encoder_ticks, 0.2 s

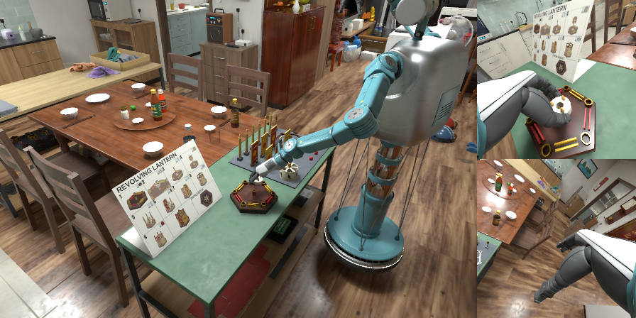R joints 121 21 -60 83 77 -115 57, 460 -109 691, 0 0 -100, 100 0 0, 96, tips 15 -12 123, 21 106 124, 4 106 125. L joints -50 58 24 85 15 -29 119, 240 704 107, 44 -3 -90, -6 -100 0, 44, tips 17 -20 125, 21 -75 126, 5 -82 125. Torso joints 403. Base. Camera -550 1433 927, 65 -51 -55, -62 -79 0
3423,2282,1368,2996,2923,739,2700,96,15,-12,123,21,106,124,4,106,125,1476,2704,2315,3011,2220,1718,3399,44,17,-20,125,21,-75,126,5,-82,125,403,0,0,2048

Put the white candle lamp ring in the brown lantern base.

3423,2283,1368,2996,2923,738,2700,96,15,-12,123,21,106,124,4,106,125,1557,2710,2237,2893,2224,1803,3376,29,17,-23,125,21,-71,125,5,-82,125,403,0,0,2048
